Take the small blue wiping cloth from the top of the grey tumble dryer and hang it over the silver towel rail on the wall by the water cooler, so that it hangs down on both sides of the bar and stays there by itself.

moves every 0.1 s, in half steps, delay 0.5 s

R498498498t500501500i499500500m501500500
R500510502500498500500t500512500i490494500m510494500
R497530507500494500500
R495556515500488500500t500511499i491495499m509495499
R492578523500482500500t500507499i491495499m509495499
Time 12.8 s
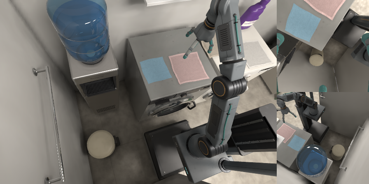C567 R591658380500600500531500405142t500418647i571541647m429541647e612640319

R489598528502476500500t500506500i490495500m510495500
R488612532502470500500t500505500i490494500m510494500
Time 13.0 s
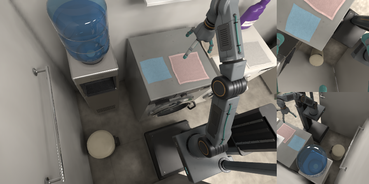C567 R591658380500600500531500405142t500419647i570541647m430541647e612640319

R487622534502466502500t500506500i489494500m511494500
R487626534502464502500t500507500i490494500m510494500
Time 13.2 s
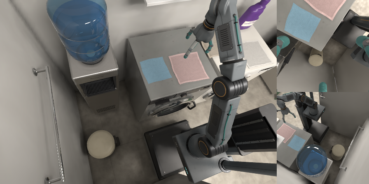C567 R591661380500600500533500406126t500429647i561535647m439535647e612640318

R487628534502462502500t500508500i490494500m510494500
R487630534502460500500t500508500i490494500m510494500
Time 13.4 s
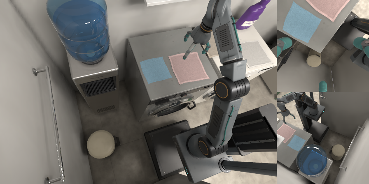C567 R590667382501600499538499408116t500433646i557533646m443533646e613638316

R490630533502458500500t500508500i490494500m510494500
R490632529502458500500t500509500i490494500m510494500
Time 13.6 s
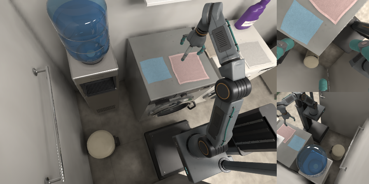C567 R589676385501600499546499411104t500437647i551529647m449529647e613637314

R491630525502458500500t500510500i490494500m510494500
R492632521502460500500t500512500i490494500m510494500
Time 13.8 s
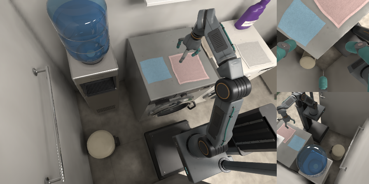C567 R588687388500600499554499416092t500441646i545526647m456526647e613637315

R493632517500462500500t500512500i495497500m504497500
R495634515500464500500t500512500i495497500m504497500
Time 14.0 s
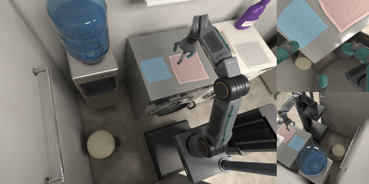C567 R587697391500600499563500423080t500446646i539523647m461523647e613638316

R496630511502466500500t500511500
R499628508502468500500t500507498i488493496m512493496
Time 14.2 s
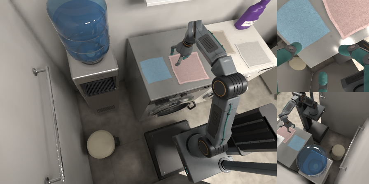C567 R587708393500600500572500431068t500451647i533519647m467519647e612640318

R499616504502474500500t500504500i499500500m501500500
R498602500500482500500t500508497i490494496m511494496
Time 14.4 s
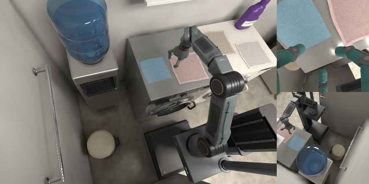C567 R586718395500600500579500439054t500459647i527516647m473516647e611642321

R498582500500490500500t500515495i485491492m516491492
R498562498t500499501i504502501m496502501
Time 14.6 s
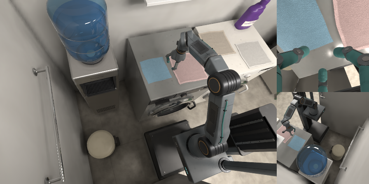C567 R586729396500600499585499447046t500466647i526515647m474515647e610645324

R500540498
hold
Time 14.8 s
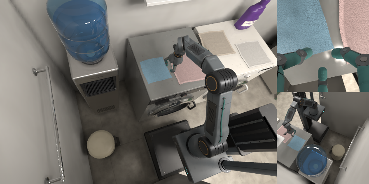C567 R585739397500600500589500455035t500471646i520512645m479512645e609647327

R500508498t500497501m494504502
hold
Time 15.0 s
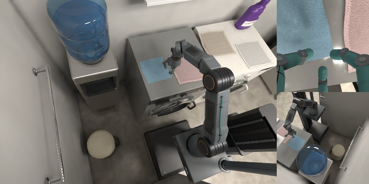C567 R585747397500600500591500459028t500475645i518510644m482510644e608650330

hold
hold
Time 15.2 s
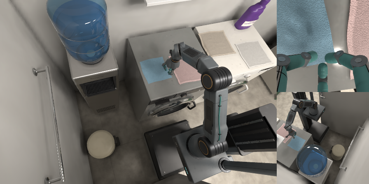C567 R585753397500600499592500460021t500478644i514508643m485508643e607652332

hold
hold
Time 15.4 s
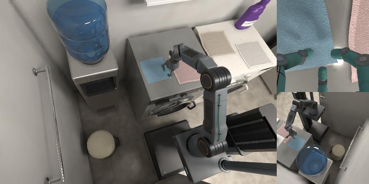C567 R585754397500600500592500460037t500472646i522513646m477513646e607653332

R498496498
hold
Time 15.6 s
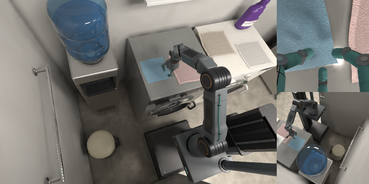C567 R585755397500600500592500460039t500472646i523513646m476514646e607653332

hold
hold
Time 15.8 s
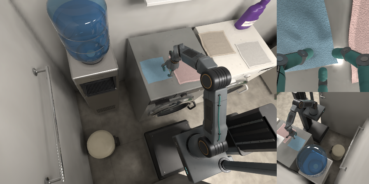C567 R585755397500600500592500460039t500472646i524513646m476514646e607653332

hold
R499502496
R497506493
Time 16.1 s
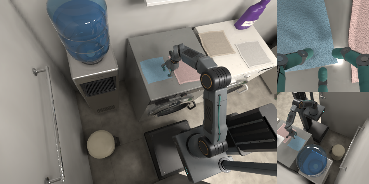C567 R585754397500600500592500460039t500472646i524513646m476514646e607653332

R495508493
R493510493
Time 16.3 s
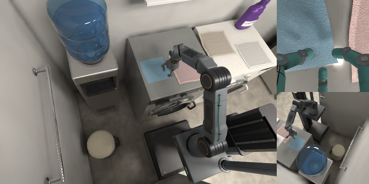C567 R585754397500600500592500460039t500472646i524513646m476514646e607653332

R493510493
R493510493502500500500
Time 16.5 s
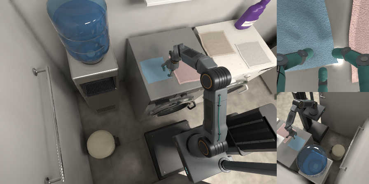C567 R585754397500600500592500460039t500472646i524513646m476514646e607653332

R495510495
R495510495
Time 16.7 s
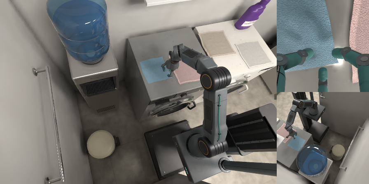C567 R585755397500600500592500460039t500472646i524513646m476514646e607653332

R497512495
R497512495
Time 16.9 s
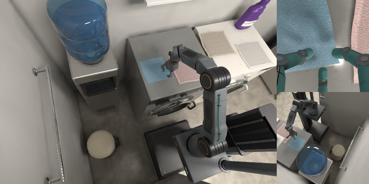C567 R585756396500600500592500460039t500472646i524513646m476514646e607653332

R498512498
R498512498
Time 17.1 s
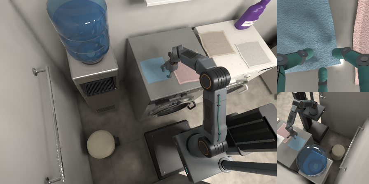C567 R584757396500600500592500460039t500472646i524513646m476514646e606653332

R498512498
R498512498
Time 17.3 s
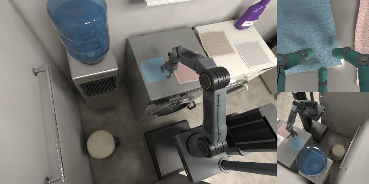C567 R584758396500600500592500460039t500472646i524513646m476514646e606653332

R500512498
R500498498
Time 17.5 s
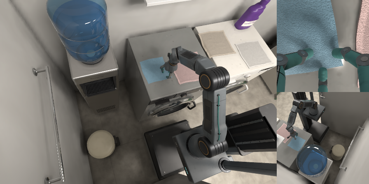C567 R584759396500600500592500460039t500472646i524513646m476514646e606654333

Ri501501501
Rm499500501
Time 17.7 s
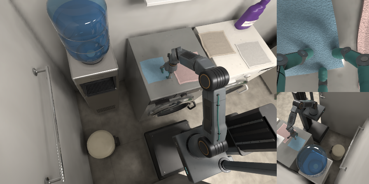C567 R584760396500600500592500460039t500472646i524513646m476514646e606654333

hold
hold
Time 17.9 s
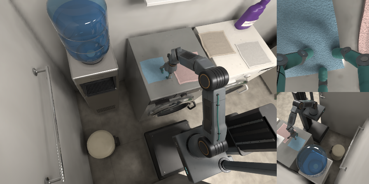C567 R583761395500600500592500460039t500472646i524513646m476514646e606654333

hold
Rt500503500i497499500m503499500
Rt500504500i496498500m504498500
Rt500504500i496497500
Rt500504500i496497500m504498500
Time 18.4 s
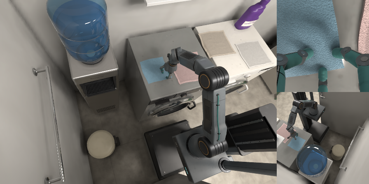C567 R584760395500600500592500460039t500472646i524514647m476514646e606654333

R498502500t500504500i496497500m504498500
Rt500504500i496498500m504498500
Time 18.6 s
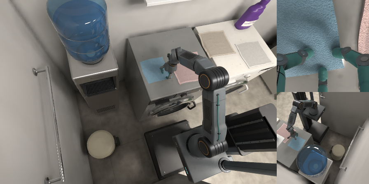C567 R584760395500600500592500460039t500472646i524514647m476514646e606654333

Rt500504500i496498500m504498500
Rt500504500i496498500m504498500
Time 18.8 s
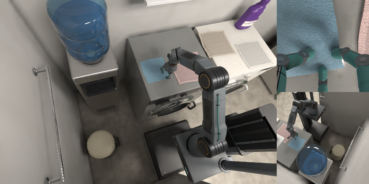C567 R584760395500600500592500460034t500475646i522513647m478513646e606654333

R500502498t500504500i496498500m504498500
R500504498t500504500i496498500m503498500
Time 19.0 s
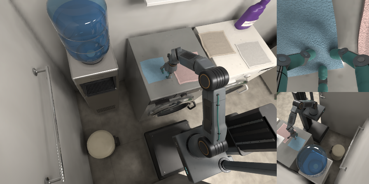C567 R584760395500600500592500460029t500477646i519511647m480512646e606654333

Rt500504500i496498500m503498500
Rt500504500i497498500m503498500
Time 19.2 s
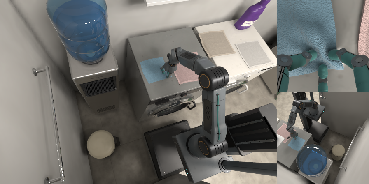C567 R584760396500600500592500460024t500480646i517510646m483510646e606654333

R500502498t500504501i497498501m503498501
Rt500504501i497498501m503498501
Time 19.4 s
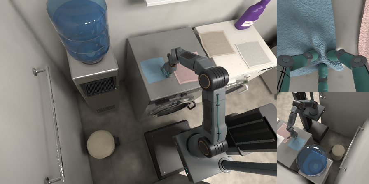C567 R583761396500600500592500460019t500482646i515508646m485509646e605654333

Rt500504501i497498501m503498501
Rt500505500i496498500m504498500
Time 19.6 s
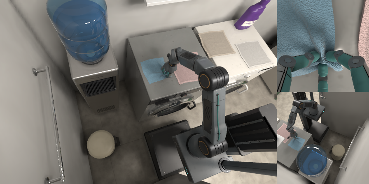C567 R584761396500600501592500460014t500485646i512507646m487508646e606654333

Rt500506500i495497500m505497500
Rt500503499i494497499m506497499
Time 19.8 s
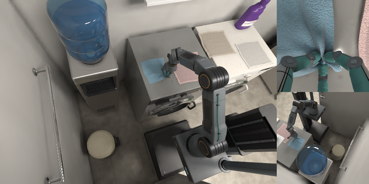C567 R584761396500600501592500460009t500487646i510506646m489507646e606654333

Rt500507496i493496496m507496496
R498506498t500520488i478487484m522487484
